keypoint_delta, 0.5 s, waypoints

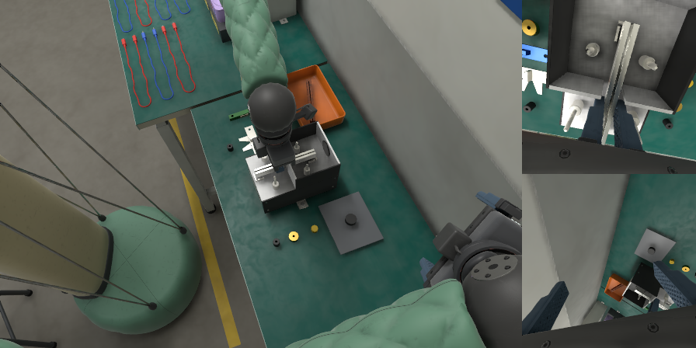R 223 507 160, 18 80 57, -58 56 -60, 110. L -31 732 410, 0 100 0, 33 0 -94, 13. Base. Camera 836, -8 88 46, 100 10 0

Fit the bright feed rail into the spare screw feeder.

R500500501 L490507511513497490521502465 B500500500
